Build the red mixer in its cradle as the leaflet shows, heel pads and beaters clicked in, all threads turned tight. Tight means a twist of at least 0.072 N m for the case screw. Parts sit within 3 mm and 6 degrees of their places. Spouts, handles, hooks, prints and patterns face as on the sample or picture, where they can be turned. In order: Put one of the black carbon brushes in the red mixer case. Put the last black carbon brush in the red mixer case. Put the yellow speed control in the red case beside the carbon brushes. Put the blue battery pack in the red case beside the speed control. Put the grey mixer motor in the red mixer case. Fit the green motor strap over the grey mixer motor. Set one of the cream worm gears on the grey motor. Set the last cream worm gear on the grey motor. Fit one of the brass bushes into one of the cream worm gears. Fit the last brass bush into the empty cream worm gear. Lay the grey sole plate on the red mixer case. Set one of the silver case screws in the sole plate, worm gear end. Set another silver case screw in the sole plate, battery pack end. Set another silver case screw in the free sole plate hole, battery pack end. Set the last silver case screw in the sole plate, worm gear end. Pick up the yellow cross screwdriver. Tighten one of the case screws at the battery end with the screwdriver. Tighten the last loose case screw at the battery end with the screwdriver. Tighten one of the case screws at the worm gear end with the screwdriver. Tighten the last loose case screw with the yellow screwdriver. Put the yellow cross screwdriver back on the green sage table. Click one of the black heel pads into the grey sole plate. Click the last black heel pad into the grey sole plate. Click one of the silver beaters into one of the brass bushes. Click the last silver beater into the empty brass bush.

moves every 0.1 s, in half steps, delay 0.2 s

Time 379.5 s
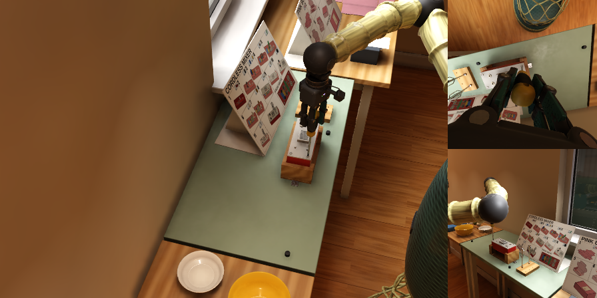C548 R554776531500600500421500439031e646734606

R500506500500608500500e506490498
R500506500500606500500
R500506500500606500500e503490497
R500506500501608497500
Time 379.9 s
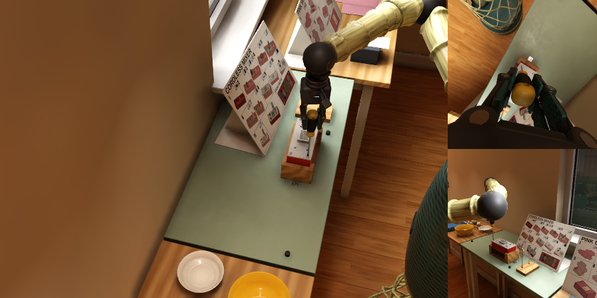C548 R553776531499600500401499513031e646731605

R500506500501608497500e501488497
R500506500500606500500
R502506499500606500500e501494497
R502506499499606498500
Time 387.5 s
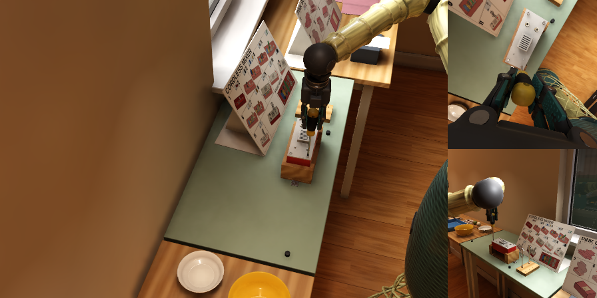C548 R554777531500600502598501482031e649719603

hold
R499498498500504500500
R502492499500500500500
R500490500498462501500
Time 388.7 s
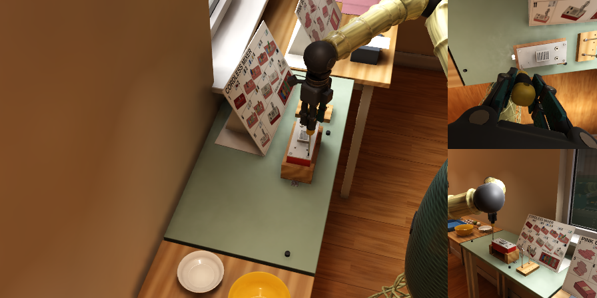C548 R553775531499600501560500580031e649723604

R499500496500398500500
R499500498500396500500e495518504
R499500498500396500500
R499500496498398501500e494516502
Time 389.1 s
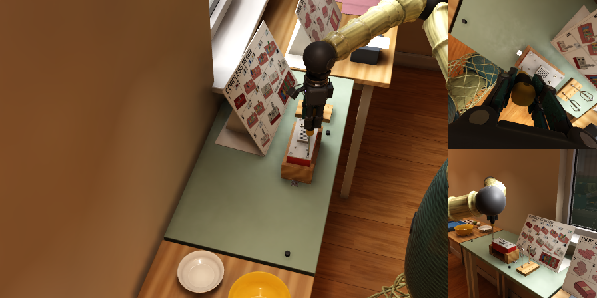C548 R553775531499600501488499599031e648726604

R501498496498398501500
R501498497500396500500e494514502
R501498497500396500500
R501500497500398500500e494514502
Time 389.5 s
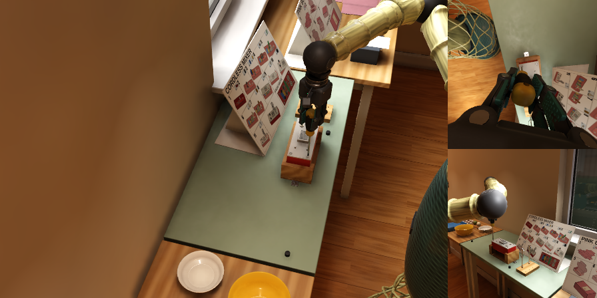C548 R553775531499600500422499563031e647729605

R501500497500398500500
R501500497500396500500e495518504
R502500499498396501500
R502500499498398501500
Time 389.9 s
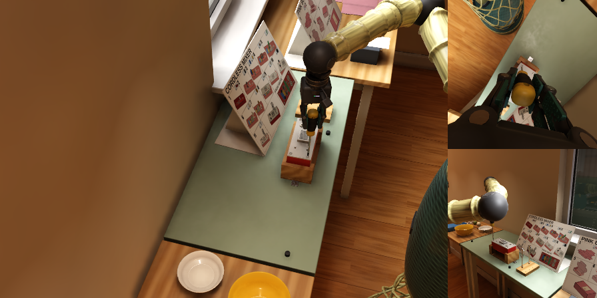C548 R553775530499600500400499491031e646732606

R502500499500398500500e496510501
R502498499500396500500
R500498500500396500500e494516502
R501500502500398500500
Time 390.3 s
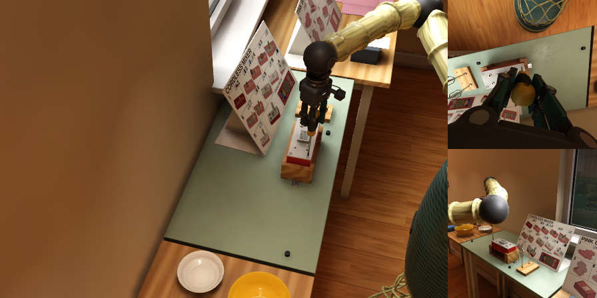C548 R554776530500600500435500424031e645735606

R500506500500420500500
R500512500500452500500
R499512498500508500500e501508502
R499508498500564500500e500502500
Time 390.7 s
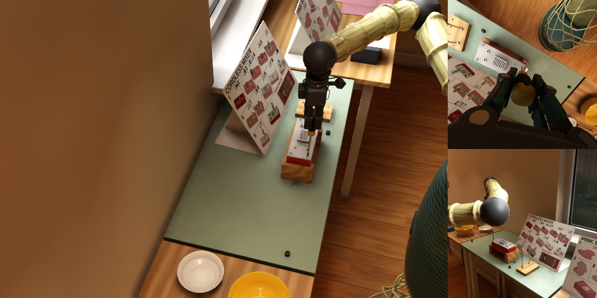C548 R554776531500600500494500400031e645737606

R499508498500596500500e502498499
R499506498500606500500e504494499
R499506496500606500500
R499506498500606500500
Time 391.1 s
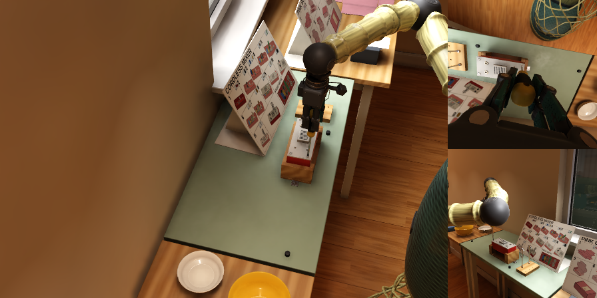C548 R554777531500600500449500414031e645737606

R497506499499606498500e501490497
R497506499499608498500
R497506499499608498500e502492499
R500506500502606499500
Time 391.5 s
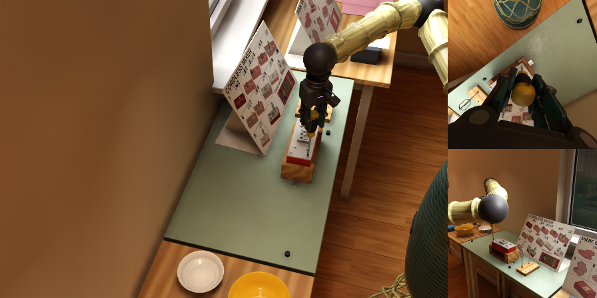C548 R553777530500600500403499474031e646734606

R500506500502606499500e504490499
R498506501499608498500
R498506501499608498500e501490497
R500506500501606497500
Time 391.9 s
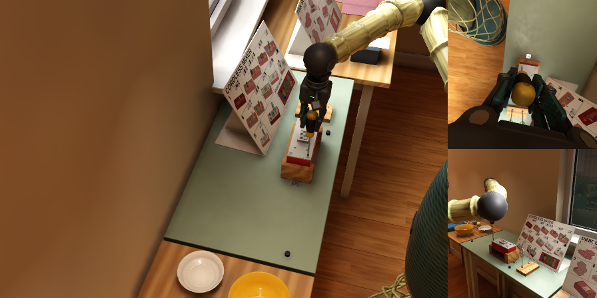C548 R553777531499600500419499558031e647731605

R503506501501606497500e504494501
R503506501499606498500
R501506502499606498500
R501506502499608498500e501486496
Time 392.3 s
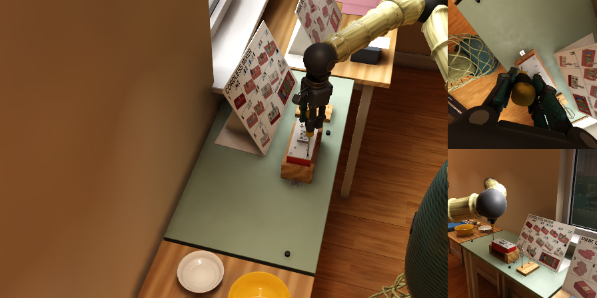C548 R553777531498600501473499596031e647729605

R502508499501608497500
R502508499499608498500e501492497
R504508499499602498500e502496499
R498500501500470500500
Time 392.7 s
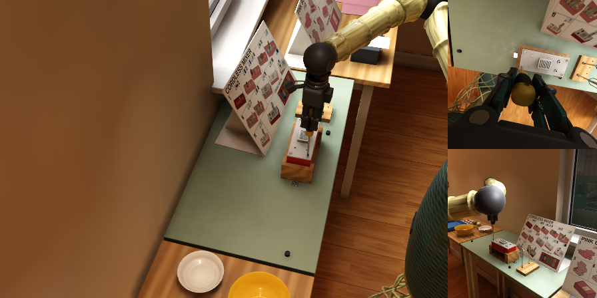C548 R553777531498600501548500588031e648725604

R497500499
hold
hold
hold
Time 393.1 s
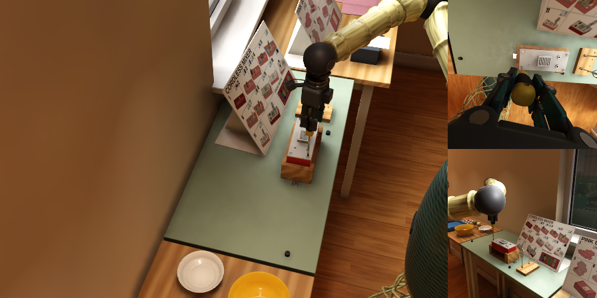C548 R553777531499600501546500589031e648725604

R500500500500508500500
R500498500500516500500
R499492498500514500500
R499486498
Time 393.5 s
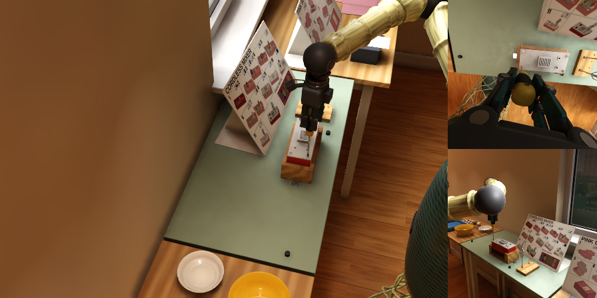C548 R553777532499600501549500587031e648725604

R499482498
R500482500500492500500
R502486506500458500500
R504490511500422500500e508516506
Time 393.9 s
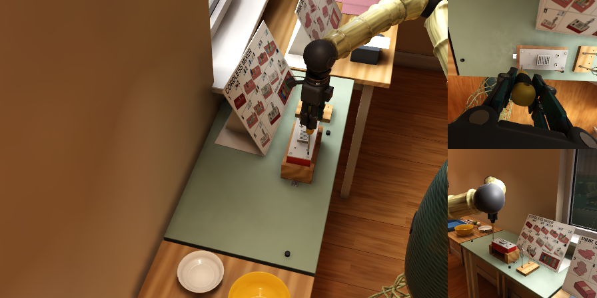C548 R553774531499600501552500585031e648724604

R506492517500406500500e513524508
R506496525500404500500e522524510
R508496531500406500500e526522508
R512496536500408500500e530526509
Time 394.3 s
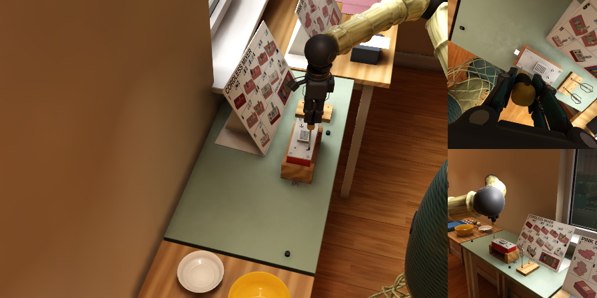C548 R554772536498600500490499599031e651727605

R513496540500408500500
R514498542498408501500
R514498542498410501500
R516498541501410502500e531526505
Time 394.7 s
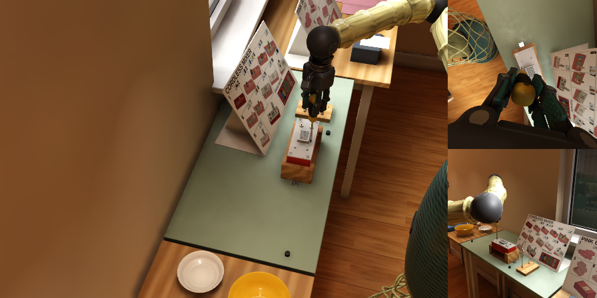C548 R556771543499600499435500576031e656731606

R516500541501408502500
R514502542500408500500
R514500542500408500500
R514500542501408502500
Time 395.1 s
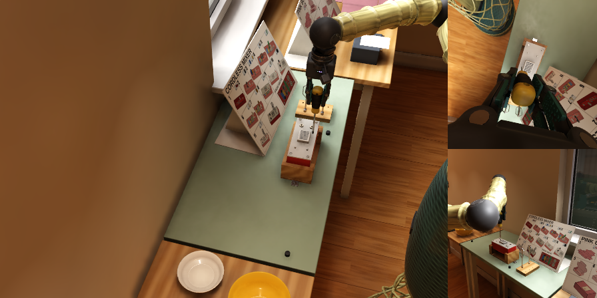C548 R560772554499600498401499510031e665737608

R513500540501408502500e526520502
R514502535500408500500e520520502
R511504532500406500500e517516501
R508504525500404500500e515514501
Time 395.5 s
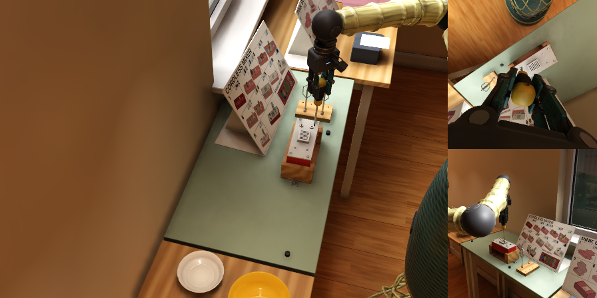C548 R563772561500600498412499452031e670739608

R508504516501402502500
R503504509500426500500
R501502504500466500500
hold
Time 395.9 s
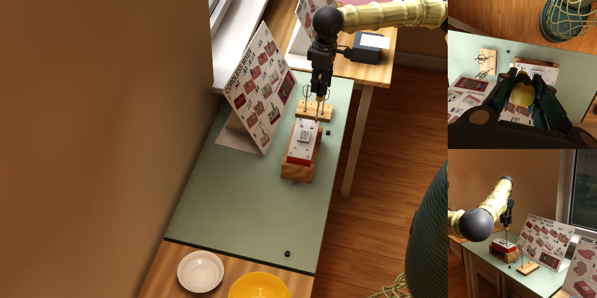C548 R565773567501600499463499407031e673742608

hold
hold
R500498500
R502500506
R501504510
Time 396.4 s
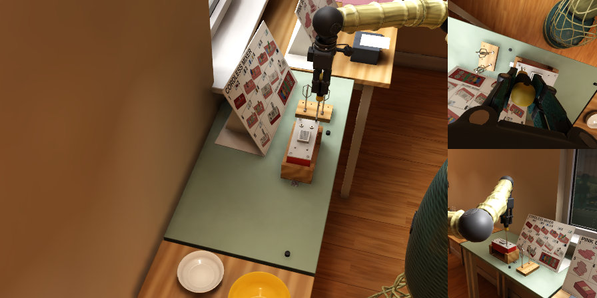C548 R565773567501600499470499404031e674743608

R501504510
R501504508
R501504504
R500504500
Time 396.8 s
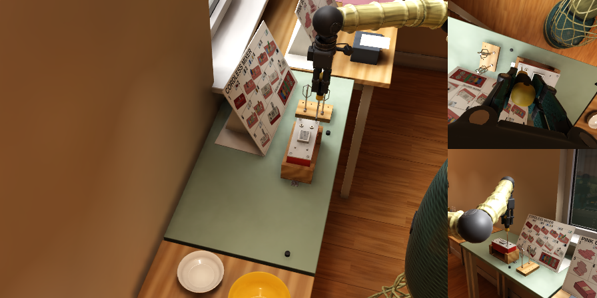C548 R565774569501600499470499405031e675743608

R499504498
R499504496
R499498498
hold
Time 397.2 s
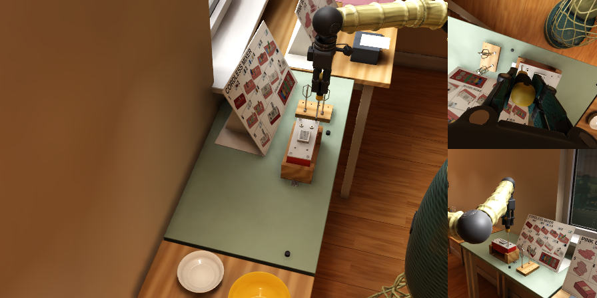C548 R565775570501600499470499405031e675743608

hold
hold
hold
hold
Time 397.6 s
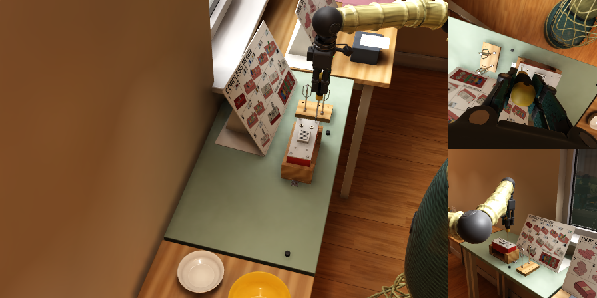C548 R565775570501600499470499405031e675743608

hold
R501496497
R501492497
R501494497
R501500497
R501504497
R501504497
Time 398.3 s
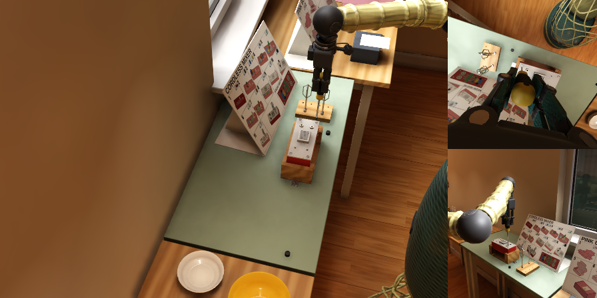C548 R565774570501600499470499405031e675743608

R501504497
R499506498
R499506498
R499506498
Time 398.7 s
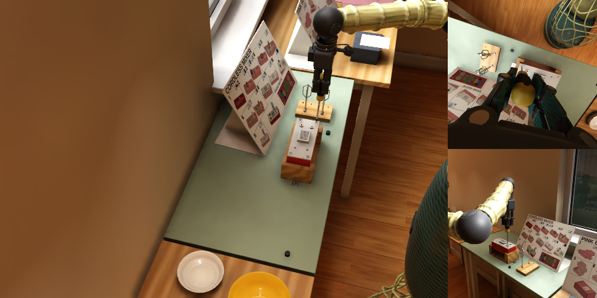C548 R566775569501600499470499405031e676743608

R499498498
hold
hold
hold
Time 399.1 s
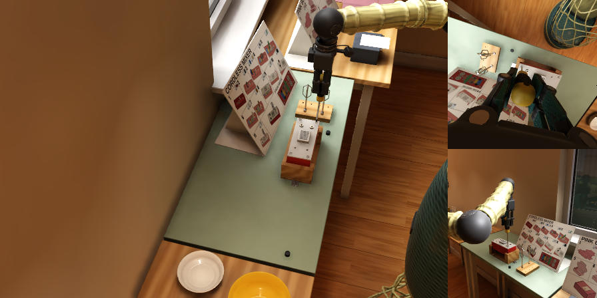C548 R566776569501600499470500405031e676744608

hold
hold
R499502498500542500500
R499504496502586499500
R498504494502604499500
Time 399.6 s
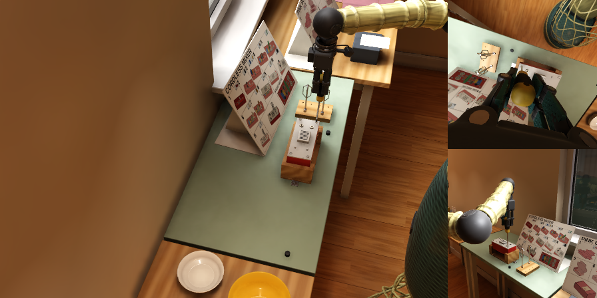C548 R565776569501600499470499405031e676743608

R499504496500604500500e502502499
R497504497500604500500
R497504499500606500500
R497504499500606500500
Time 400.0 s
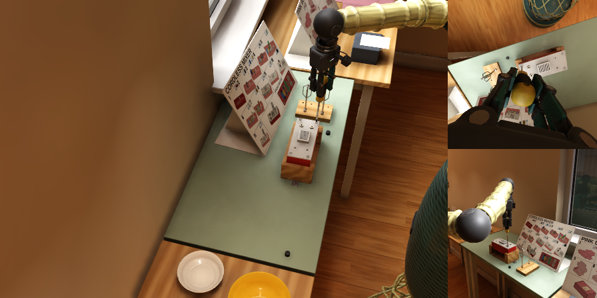C548 R565776569500600499416500445031e676743608

R497504499500606500500e500506500
R497504499500604500500
R496504499498604501500
R496504501500606500500
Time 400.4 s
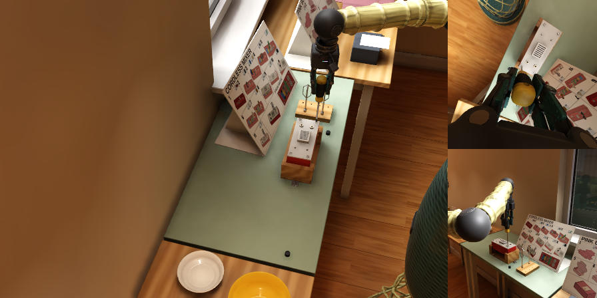C548 R565776569499600500402499520031e676742608

R498504501500606500500
R498504501500606500500e500502500
R499504503500606500500
R499504503500606500500
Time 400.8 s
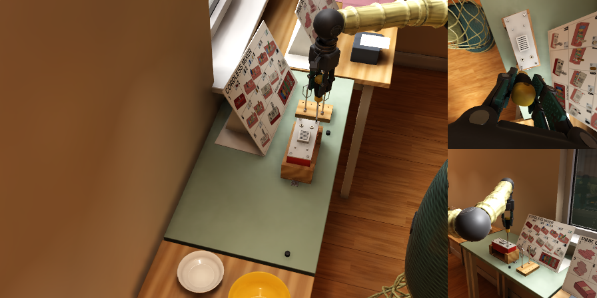C548 R564776569498600500444499583031e676741607

R501504502500606500500
R501504502500604500500e502500499
R501504502500604500500
R501504502499606498500
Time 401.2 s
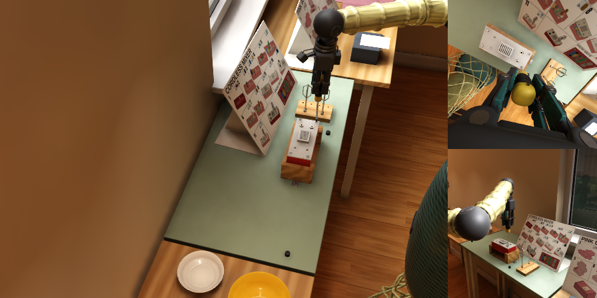C548 R564776570498600501519499598031e677740607

R503504501500606500500e497500499
R502504499500606500500
R502504499500606500500
R502504499499606498500
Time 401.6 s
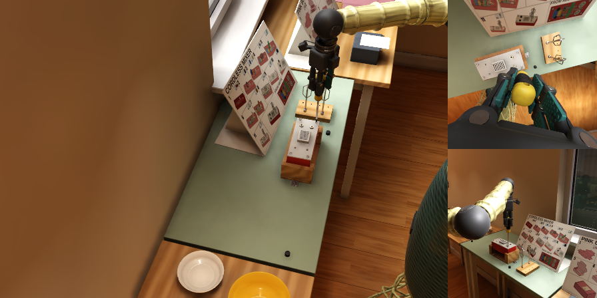C548 R565776570499600502588500548031e677740607

R502504499499604498500e503504501
R503504497500604500500
R501504497500574500500
R499504498500532500500
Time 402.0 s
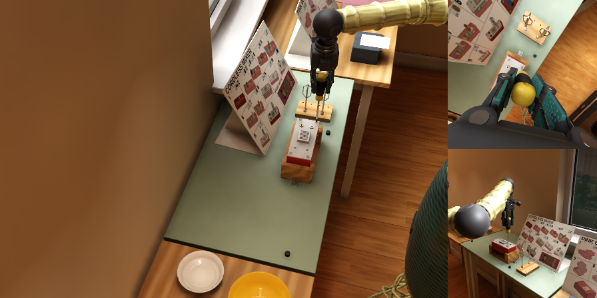C548 R565776570501600502598500483031e677739607

hold
R500504500
hold
R502500499500504500500
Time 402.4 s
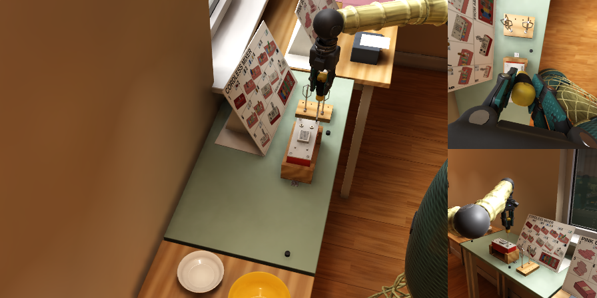C548 R565776570501600502587500451031e677738607

R500492500
R500490500500474500500
R497492499500430500500
R497496499500404500500e496504501
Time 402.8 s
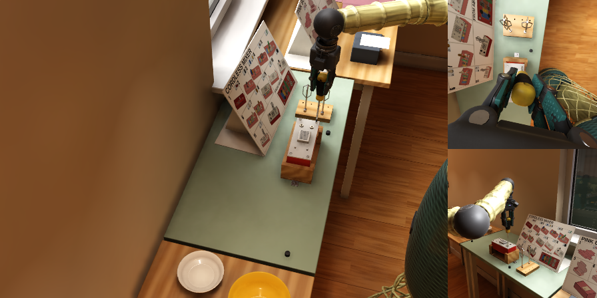C548 R566776570501600501586500450031e677738607

R496498499500398500500
R497500499500398500500
R497500499500398500500
R497498497498398501500e498506501
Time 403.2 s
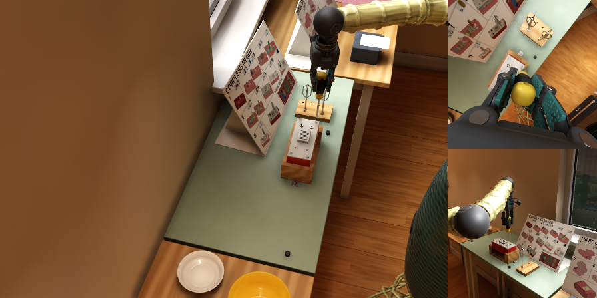C548 R565775570500600502600500509031e677739607

R497498497498398501500
R497500497500398500500
R499498496501396502500e498506501
R498498494501396502500
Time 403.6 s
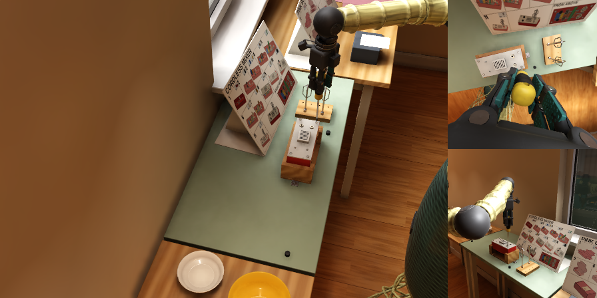C548 R565775570499600501566500575031e677739607

R498500494500398500500
R499498496500398500500
R501498496498396501500e498510501
R501498496498396501500
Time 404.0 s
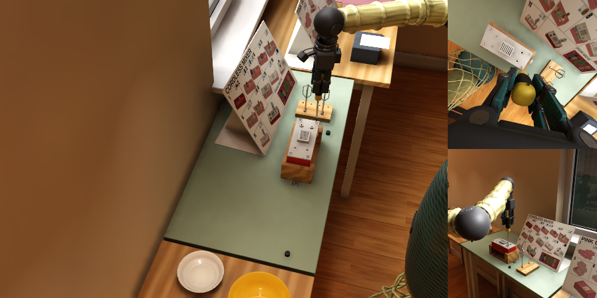C548 R564775569498600501495499600031e676740607

R501500496500398500500
R501498496501398502500
R503498495500396500500
R503498497500396500500e496508501
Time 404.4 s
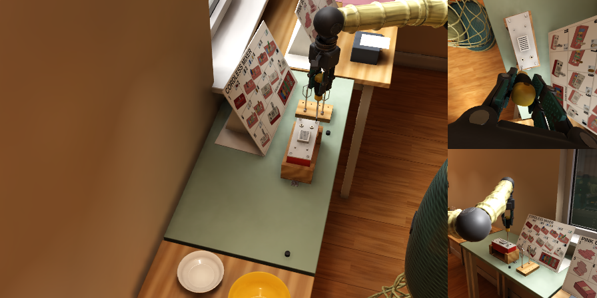C548 R564775569499600499427499568031e676741607

R502500499498398501500
R502500499498398501500
R504498499500396500500
R504498499501396502500e500504500
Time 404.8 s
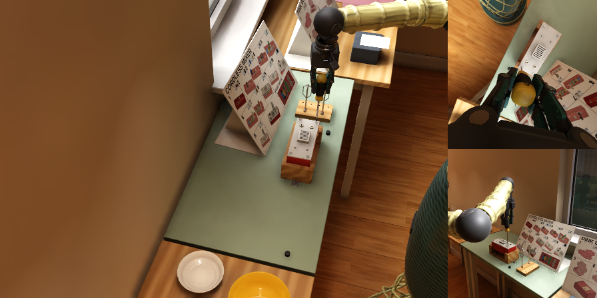C548 R565775569500600498401499489031e676742608

R502498499501398502500
R503500501498398501500
R503504501500410500500e498506501
R500510500500440500500
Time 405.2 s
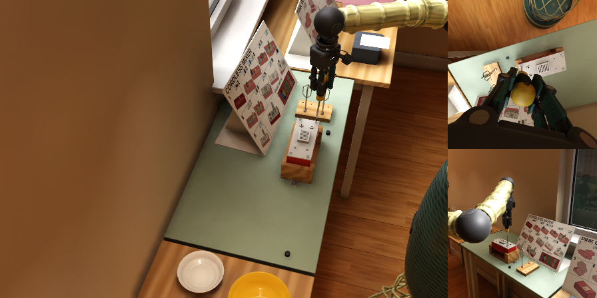C548 R566775569500600499436499423031e676742608

R499512498500488500500
R499508498500548500500
R499506496500590500500
R497506497500606500500e500506500
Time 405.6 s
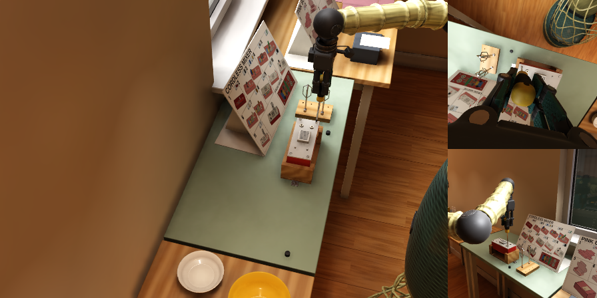C548 R566776569501600499460500408031e676743608

R497506497500608500500
R496506499500606500500
R496506499500606500500
R496506499500608500500
